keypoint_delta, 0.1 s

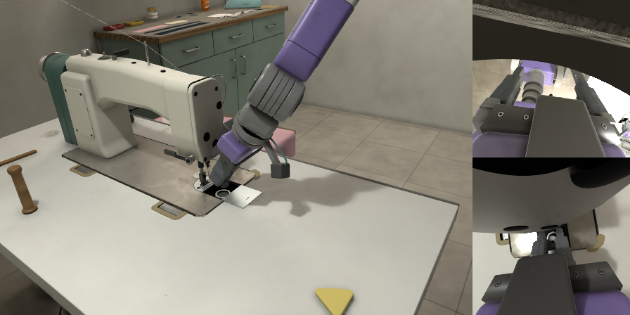R -52 367 634, -46 82 34, 61 0 80, 19. L 171 148 -61, 0 100 0, -79 0 61, 94. Camera 403, -3 46 89, 100 6 0

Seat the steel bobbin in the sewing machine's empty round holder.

R495518504503500503497500496 L500500500
